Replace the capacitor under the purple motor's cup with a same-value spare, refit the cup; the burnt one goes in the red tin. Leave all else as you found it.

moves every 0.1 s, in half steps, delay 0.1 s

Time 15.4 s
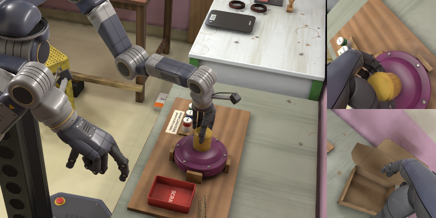C537 R472678433500600500598500482096t515488623i524605624m506606625r490540566l479539560e397685446 L543746543494594467479467408055t515489624i521419625m504418625r488426622l472424610e482705585

L487498505497414503500
L489498503497442503500t501468494r500505499
L490496505496470502500
hold
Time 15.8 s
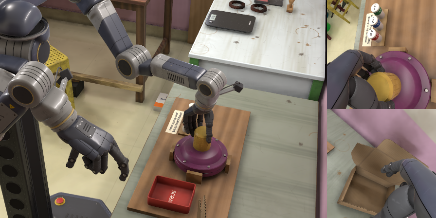C537 R472678433500600500598500482096t515488623i524605624m506606625r490540566l479539560e397684446 L542746544515595471539467414055t514489624i521419625m504418625r488426622l472424610e483700579

L492498503496500502500r500501500
hold
Lt501478497i500512499m501509499r500499500
Lt500495500i500503500m500502500r500501500
L494498503496504502500t500501500i500499500m500499500r500499500l500499500
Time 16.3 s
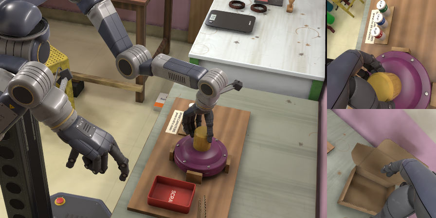C537 R472678433500600500598500482096t515488623i524605624m506606625r490540566l479539560e397685446 L542746544516594471543467416056t514490624i522420625m504418625r487427622l472424610e483700579

Lt499502500i499498500m500497500r500498500l500497500
L496498502497510500500t499502500i499496500m500496500r500496500l500496500
L496498502497526500500t500504500i500494500m500494500r500493500l500492500
L499498501497550500500t500503500m500497500r500487500l500490500
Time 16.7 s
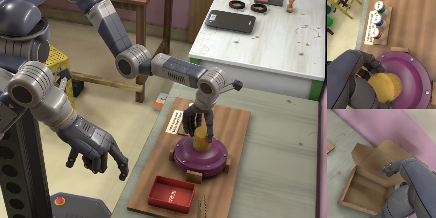C537 R472678433500600500598500482096t515488623i524605624m506606625r490540566l479539560e397685446 L542746544514594470538466414063t514494624i521417626m504415625r487424622l472421610e483701579

L503500500499580501500t501501500l500491499
L504500498500604500500t501499500i500499500
L504498498500612500500
L504498498500614500500l500497499
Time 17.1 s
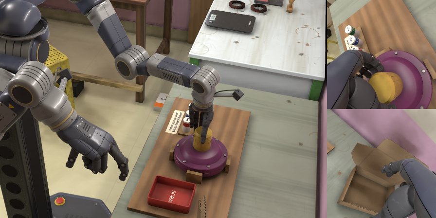C537 R472678433500600500598500482096t515488623i524605624m506606625r490540566l479539560e397685446 L542746544488594468469466411068t515495624i521412626m504412625r487412622l473414610e482706586

L503500497500614500500t500499500e502516542
L500500494500614500500
L498498496499614501500
L498498496499614501500
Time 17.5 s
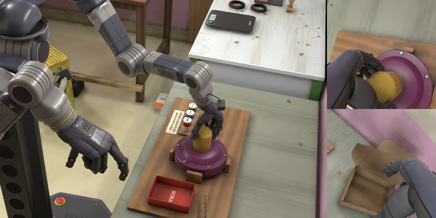C537 R472678433500600500598500482096t515488623i524605624m506606625r490540566l479539560e397685446 L542746543467594488412465467067t515495624i521412626m504412625r487412622l473411609e482709595

L497498494500612500500
L496500496499612499500
L494500497499614499500
L493498499500614500500
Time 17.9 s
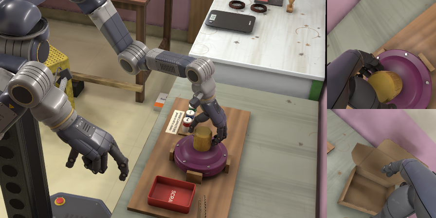C537 R472678433500600500598500482096t515488623i524605624m506606625r490540566l479539560e397685446 L542746543468594513414465536067t515495624i521412626m504412625r487412622l473411609e483709599

L493498499500612500500
L492498500500612500500
L492498503499614501500
L492498503499614501500
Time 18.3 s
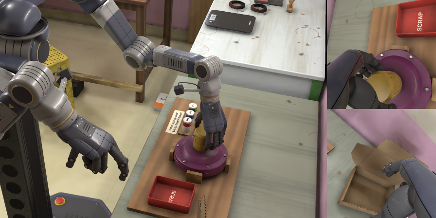C537 R472678433500600500598500482096t515488623i524605624m506606625r490540566l479539560e397685446 L541746543489594533472465589067t515495624i521412626m504412625r487412622l473411609e487706602

L492498506499614499500
L492498506499614499500
L493498507500614500500e532460486
L495500509500614500500
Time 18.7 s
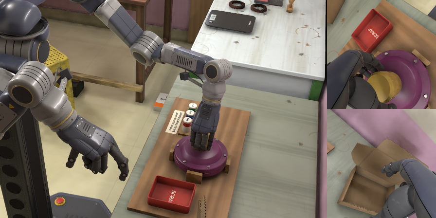C537 R472678433500600500598500482096t515488623i524605624m506606625r490540566l479539560e397684446 L541746543522594527559465573067t515495624i521412626m504412625r487412622l473411609e495698600

L496500510499612501500
L498498509499606501500
L499498507500584500500
L499498507500558500500
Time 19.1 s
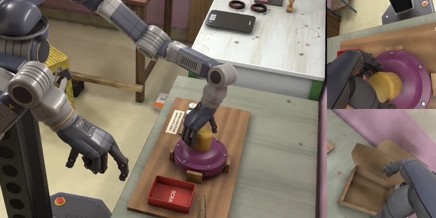C537 R472678433500600500598500482096t515488623i524605624m506606625r490540566l479539560e397685446 L541746544534594504593466512067t515495624i521412626m504412625r487412622l473411609e498692596

L500498506500528500500
L497498503500508500500
hold
hold
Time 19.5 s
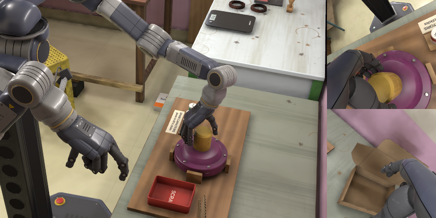C537 R472678433500600500598500482096t515488623i524605624m506606625r490540566l479539560e397685446 L541745544534594500594466499067t515495624i521412626m504412625r487412622l473411609e499691596

L500500503500498500500t500494500i500505500m500506500r500506500l500504500
Lt500499500i500501500m500501500l500504500
L499498501500498500500t500490500i500505500m500503500l499504500
L499498501500496500500t501477497i500511499m500506499r500504500l499501498
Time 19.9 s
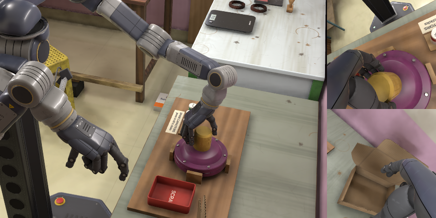C537 R472678433500600500598500482096t515488623i524605624m506606625r490540566l479539560e397684446 L541746544534594500594466500062t515492624i521415626m504415625r487417622l474418611e499691596

L497498500500484500500t502464493i499518498m500510498l499500498
L496500499500464500500t502465492i499518498m500510498
L496500496499430499500t503465491i499521497m500513498r500504500l499502499
L497498494500402497500
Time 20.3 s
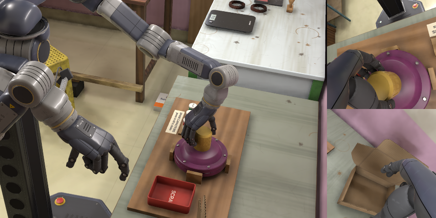C537 R472678433500600500598500482096t515488623i524605624m506606625r490540566l479539560e397684446 L541746544532594510590467528055t516486624i521417625m504416625r487421622l473419609e498693596

L497498494500388497500l500502500
L500500494500384497500t502466492m501514498e481532523
L503500494500384497500
L504500496503384497500
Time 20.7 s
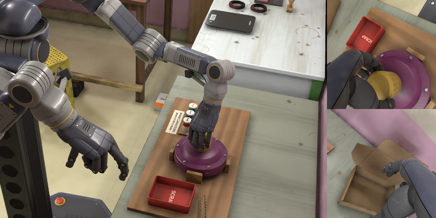C537 R472678433500600500598500482096t515488623i524605624m506606625r490540566l479539560e397685446 L541745543516594529547467582055t516486624i521417625m504416625r487423622l472421609e495698600

L506500497503384497500t501467492i499520497m500513498
L507500498503384497500t501469493
L507500501501384499500i499519497m500512498
L509500502501384499500
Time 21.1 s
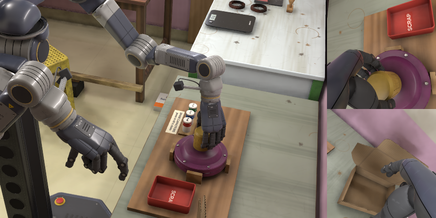C537 R472678433500600500598500482096t515488623i524605624m506606625r490540566l479539560e397685446 L541745542484594529458467584055t516487624i522417625m504416625r487423622l472421609e487706603

L509500505503384500500t501470493m501512498
L507498507503384500500t501470494i499518498
L507498510504384501500
L506500511504384501500
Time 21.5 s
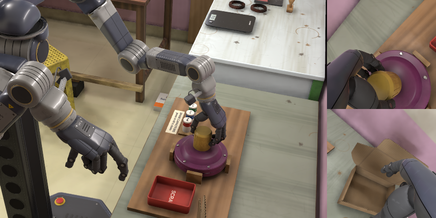C537 R472678433500600500598500482096t515488623i524605624m506606625r490540566l479539560e397684446 L542745542467594507408466522055t516487624i522417625m504416625r487423622l472421609e482710599

L502500513501384501500
L501498514501384501500t500468493i499519498
L499498513502384504500e508484464
L496500513500384503500t501467492i499520497m500512498e510480463
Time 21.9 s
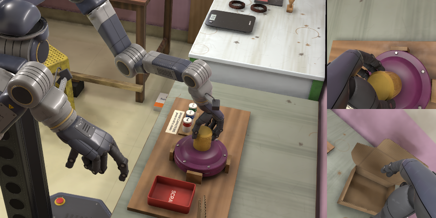C537 R472678433500600500598500482096t515488623i524605624m506606625r490540566l479539560e397684446 L542745542474594479425466443055t516487624i522417626m504416625r487423622l472421609e482708592

L495500514500384503500
L493498513500386503500t501466492
L492498512500386503500
L491500510497388503500
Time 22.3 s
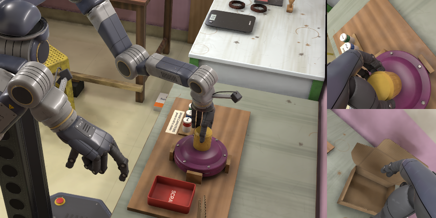C537 R472678433500600500598500482096t515488623i524605624m506606625r490540566l479539560e397684446 L542745543496594467485467407055t516487624i522418625m504417625r487423622l472421609e482705586

L490500507497408503500
L492498506499434501500
L492500506497464500500t502467492i498518497
hold
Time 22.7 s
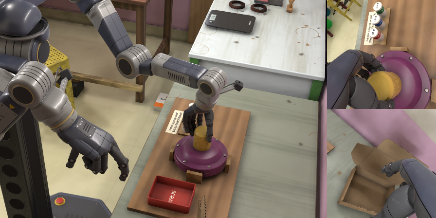C537 R472678433500600500598500482096t515488623i524605624m506606625r490540566l479539560e397684446 L542745543516594471542467416055t515487624i522418625m504417625r487423622l472421609e483700578

L495500506
hold
Lt501475496i499513499m501508499
L495500506497502500500t500491500i500505500m500503500
Lt500501500i500499500m500499500r500499500l500499500
L496500504497502500500t500502500i500498500m500498500r500497500l500497500
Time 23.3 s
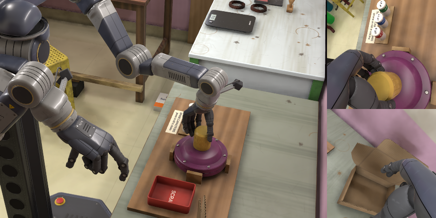C537 R472678433500600500598500482096t515488623i524605624m506606625r490540566l479539560e397684446 L542745544515594471543467416056t516488624i521418625m504417625r487423622l472421609e483700578

L496500504497506500500t500502500i500496500m500496500r500496500l500496500
L497498503499522499500t500502500i500495500m500495500r500495500l500495500
L500498503500544500500t499504500r500491500l501494500
L504498501500574500500t498503500m500499500
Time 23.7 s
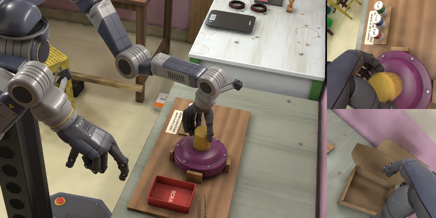C537 R472678433500600500598500482096t515488623i524605624m506606625r490540566l479539560e397684446 L542745544512594469532466412065t517493624i521413625m504413625r487419622l472416609e483701580

L507498501497600500500
L504500501499612501500t499500500
L504500498500614500500t500499500l500499500e500522544
L504498496500614500500t500498500
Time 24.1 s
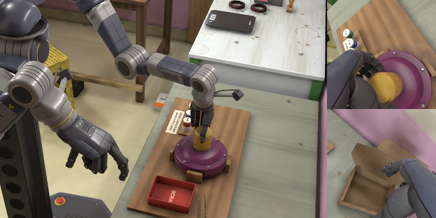C537 R472678433500600500598500482096t515488623i524605624m506606625r490540566l479539560e397685446 L542745543486594469463466414069t515496624i521412625m504412625r487412622l473413609e482706588

L501498496500614500500
L500500494500612500500l499498500
L497500494500612500500
L496498496500614500500
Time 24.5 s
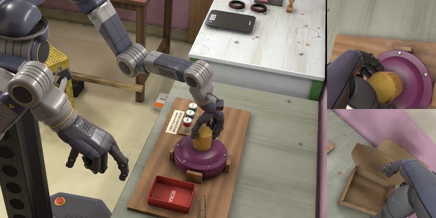C537 R472678433500600500598500482096t515488623i524605624m506606625r490540566l479539560e397685446 L542745543467594490410466472067t515494624i521412625m504412625r487412622l473410609e482709596

L496498496497614500500
L496498496499614501500
L494498497500614500500e521486522
L493498499499612499500
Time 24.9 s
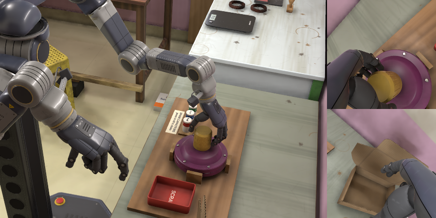C537 R472678433500600500598500482096t515488623i524605624m506606625r490540566l479539560e397685446 L542745542469594516416465542067t515494624i521412625m504412625r487412622l472410609e484709600

L492500503500612500500
L492498503500614500500
L492498503499614501500
L493498505499612501500
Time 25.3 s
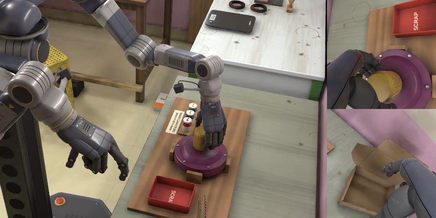C537 R472678433500600500598500482096t515488623i524605624m506606625r490540566l479539560e397685446 L541745543496594535488465593067t515494624i521412625m504412625r487412622l472410609e491703602

L492500506500614500500
L493498507500614500500
L495498509500614500500
L495498509499614501500
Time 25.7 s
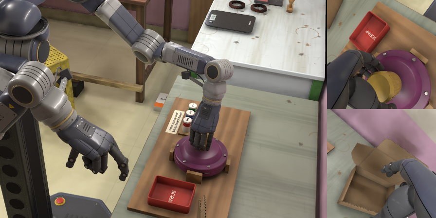C537 R472678433500600500598500482096t515488623i524605624m506606625r490540566l479539560e397685446 L541745543520594528555465576067t515494624i521412625m504412625r487412622l472410609e495698600

L496498510499608501500
L498498509500588500500
L499500507500564500500
L500498506500534500500
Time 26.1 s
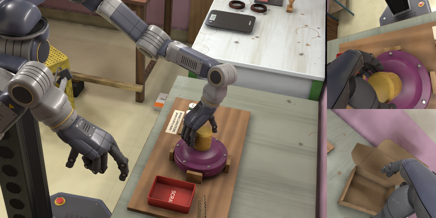C537 R472678433500600500598500482096t515488623i524605624m506606625r490540566l479539560e397685446 L541745544534594506593466514067t515494624i521412625m504412625r487412622l472410609e498692596

hold
L499500501500502500500
hold
hold
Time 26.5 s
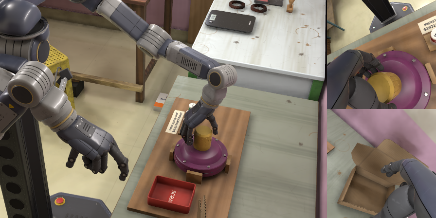C537 R472678433500600500598500482096t515488623i524605624m506606625r490540566l479539560e397684446 L541745544534594500594466500067t515494624i521412625m504412625r487412622l472410609e499691596

L497496500499498499500t500496500i500504500m500504500r500504500l500504500
Lt500494500i500506500m500507500r500506500l500508500
L497498503500498500500t500491500m500502500l500505500
L497498503500496500500t501479498i499510500m500504499r500504500l500503500
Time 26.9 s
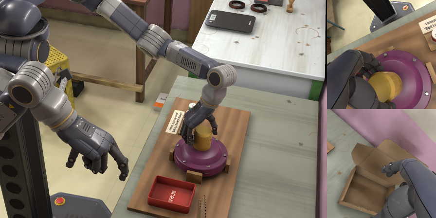C537 R472678433500600500598500482096t515488623i524605624m506606625r490540566l479539560e397684446 L541745543535594500594465500061t515492624i521415625m504415625r487415622l472414609e499691596

L497498500500484500500t502466494i499516499m500507499
L497498500500464500500t503465492i499517498m500509498
L496498496500432500500t503465492i499521497m501513498r500503500l500503500
L494500495499402499500r500504500l500504500e491522519
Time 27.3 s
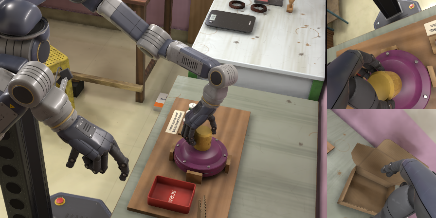C537 R472678433500600500598500482096t515488623i524605624m506606625r490540566l479539560e397685446 L541745544534594505593466513056t515487624i521417626m503416625r487419622l472417609e499692596

L497500494499386499500i499522497
L500500494500384497500
L501500496500384497500
L503500494500384497500
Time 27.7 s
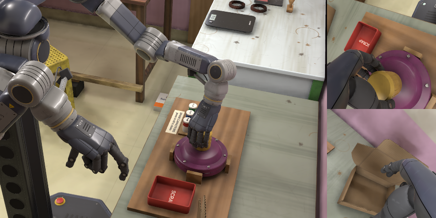C537 R472678434500600500598500482096t515488623i524605624m506606625r490540566l479539560e397685446 L541745543516594530547466582055t515487624i521417626m504416625r487423622l472421609e494699601

L504500496501384499500
L504500498501384499500
L506500500501384499500
L506500503503384500500
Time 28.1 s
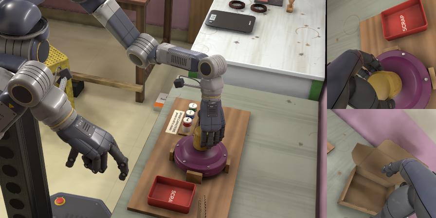C537 R472678434500600500598500482096t515488623i524605624m506606625r490540566l479539560e397685446 L541745543488594531467467588055t515487624i521417626m504416625r487423622l472421609e487706603

L507500504503384500500
L506500505503384500500
L505500507503384500500
L503500508501384501500
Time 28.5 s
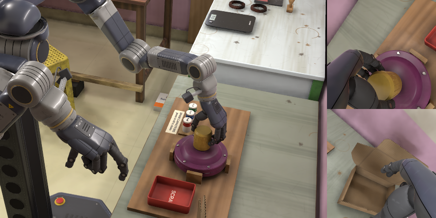C537 R472678433500600500598500482096t515488623i524605624m506606625r490540566l479539560e397684446 L541744542469594514415466541055t515487624i521417626m504416625r487423622l472421609e484709601

L502500510501384501500e499492472
L500500511501382501500e504488469
L499500513501382501500
L498500511500384503500
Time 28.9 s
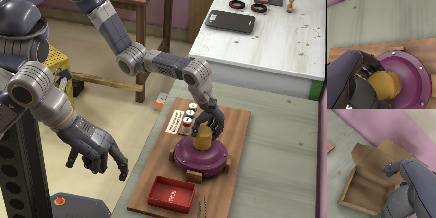C537 R472678433500600500598500482096t515488623i524605624m506606625r490540566l479539560e397684446 L542744542470594485414466461055t515487624i521417626m504416625r487423622l472421609e482709595

L495500512500384503500
L493500510500384503500
L492500509499384501500
L490500507499388501500
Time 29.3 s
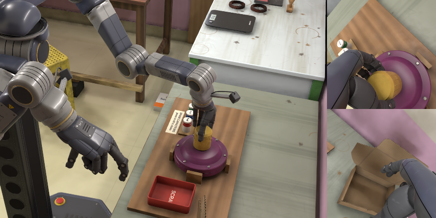C537 R472678433500600500598500482096t515488623i524605624m506606625r490540566l479539560e397684446 L542744543495594467485466407055t515487624i521417626m504416625r487423622l472421609e482704583

L492500506499408501500
L492500506497434503500
L495500506496464502500
L495500506497488500500
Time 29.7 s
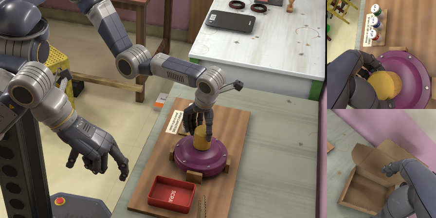C537 R472678433500600500598500482096t515488623i524605624m506606625r490540566l479539560e397684446 L542744543515594470541466415055t516487624i521417626m504417625r487423622l472421609e483700578

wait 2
Lt501482497i499511499m500506499
Lt499500500i500500501m500500501
L496500504497502500500t500501500i500498500m500498500r500498500l500498500
L496500504499506499500t500502500i500497500m500497500r500497500l500497500
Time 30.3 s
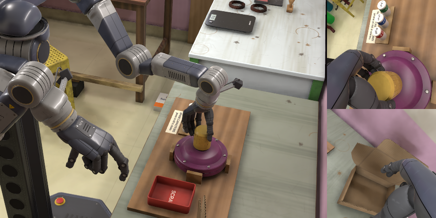C537 R472678433500600500598500482096t515488623i524605624m506606625r490540566l479539560e397685446 L542744543515594470543466416058t515490624i521416626m504416626r487423622l472421609e483700578

L499500504500522500500t500502500i500496500m500496500r500495500l500495500
L500498503501542501500t499504500i500496500m500496500r500491500l500491500
L503498500504570501500i500499500m500499500
L506498500507592498500
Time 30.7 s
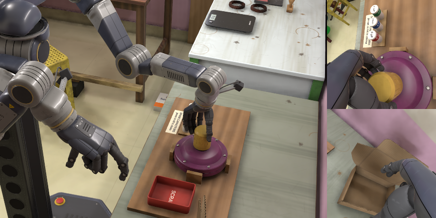C537 R472678433500600500598500482096t515488623i524605624m506606625r490540566l479539560e397685446 L542744544507595468522468408066t516494624i521412626m504412626r487416622l472412609e483701581

L506498500507600498500t499500500e501518534
L501498499508602497500t500499500m500501500
L500498497508604497500
L500500497507604495500t500499500
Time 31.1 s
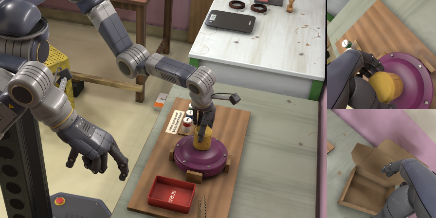C537 R472678433500600500598500482096t515488623i524605624m506606625r490540566l479539560e397684446 L542744543489596475459473413067t515494624i521413626m504413625r487412622l472410609e483705586

L498500496505602494500
L497498497504602493500
L497498497502604491500
L496498499500604492500
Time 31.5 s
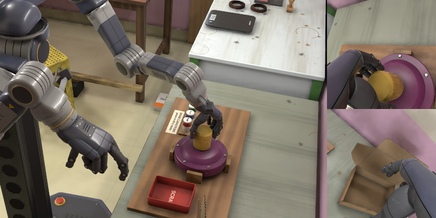C537 R472678433500600500598500482096t515488623i524605624m506606625r490540566l479539560e397684446 L542744542480598495405479476066t515494624i521413626m504413626r487412622l472410609e478712599

L494498500498602493500e489516550
L494500500497602492500
L494500503495602493500
L494498503495604493500
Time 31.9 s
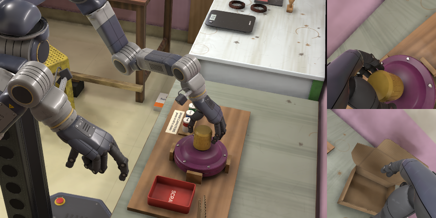C537 R472678433500600500598500482096t515488623i524605624m506606625r490540566l479539560e397685446 L541744542486599507411485543066t515494624i521413626m504413626r487412622l472410609e477715607

L496498504493604493500
L496500504491602498500
L497500506490602499500
L499498507492604500500
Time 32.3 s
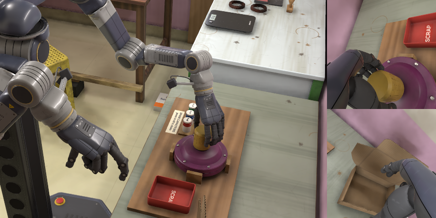C537 R472678433500600500598500482096t515488623i524605624m506606625r490540566l479539560e397685446 L541744543497600509467491594066t515494624i521413626m504413626r487412622l472410609e481713612

L499498507492604503500
L497498506492600503500
L499496504492582503500
L497496503494558503500
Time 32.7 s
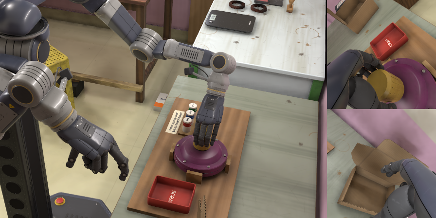C537 R472678433500600500598500482096t515488623i524605624m506606625r490540566l479539560e397685446 L541745543501600503543497590066t515494624i521413626m504413626r487412622l472410609e494701608

L497496503497530503500
L497498503500510500500
hold
hold
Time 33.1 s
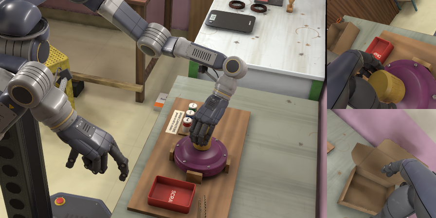C537 R472678433500600500598500482096t515488623i524605624m506606625r490540566l479539560e397685446 L541744543500600500566500575066t515494624i521413626m504413626r487412622l472410609e499694603

hold
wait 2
L499500501
hold
hold
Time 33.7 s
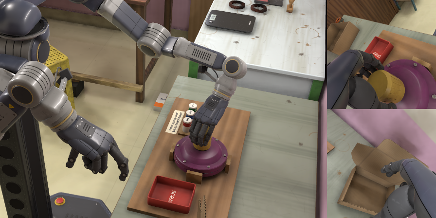C537 R472678433500600500598500482096t515488623i524605624m506606625r490540566l479539560e397685446 L541744543500600500566500575066t515494624i521413626m504413626r487412622l472410609e499694603

hold
L497498503t500492500i500507500m500505500r500505500l501507500
L496496504t500490500i500510500l501510500
L496496504500498500500t500496500m500505500r500505500l500506500
Lt500501500m500505500r500505500l499503500
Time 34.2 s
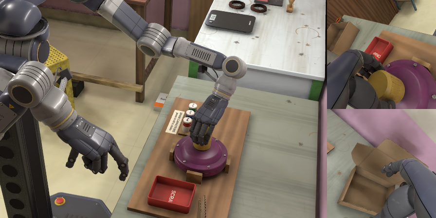C537 R472678433500600500598500482096t515488623i524605624m506606625r490540566l479539560e397685446 L541744543500600500566500575055t515488625i521419626m504417626r487417622l473419609e499694603

Lt500496499i499503499m500502499r500507500l500503500
L499498504500494500500t501480497i499510498m500504499
L499498504500478500500t503467493i499516497m500507498
L499498501500458500500t504464491i499519496m500509498
